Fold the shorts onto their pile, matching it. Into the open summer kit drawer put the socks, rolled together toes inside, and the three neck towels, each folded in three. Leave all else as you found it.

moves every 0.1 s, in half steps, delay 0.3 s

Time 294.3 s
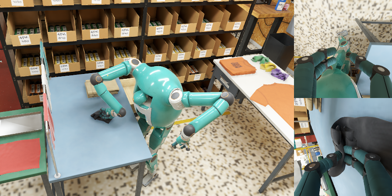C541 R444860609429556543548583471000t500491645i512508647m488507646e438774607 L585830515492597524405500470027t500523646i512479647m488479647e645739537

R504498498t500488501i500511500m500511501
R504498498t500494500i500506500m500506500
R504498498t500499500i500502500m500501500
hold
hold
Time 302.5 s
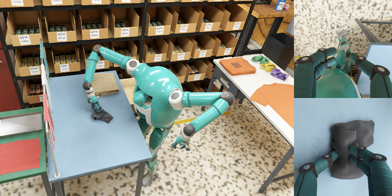C541 R436864618539585464563448443018t500483645i512517647m488517647e429767694 L585830515492597524405500470027t500523646i512479647m488479647e645739538

R502504498494500492500t500506499
R502504498496500492500t500502499m500498499
R502504498496500494500t500503499i500497499m500497499
R502504498496502496500t500507497i500493497m500493497
Rt500513495i500490496m500488496
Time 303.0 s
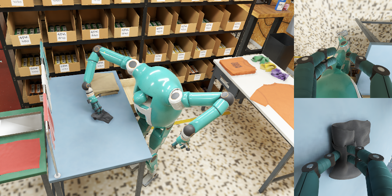C541 R436864617544581460560441446011t500486646i512514648m488514648e429769694 L585830515492597524405500470027t500523646i512479647m488479647e645739538

R502502500t500515493i500488495m500487495
hold
Rt500512495
hold
hold
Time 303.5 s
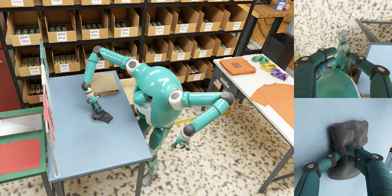C541 R437864617545579458558438447007t500489645i512513647m488513647e429769695 L585830515492597524405500470027t500523646i512479647m488479647e645739538

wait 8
R498492500506496506500t500518491i500484493m500483493
R496484502511492511500t500523487i500479491m500478490
R494482502513492515500
R496482502513492515500t500523486i500480491
R498484502515494517500t500524486
R500486500517494519500
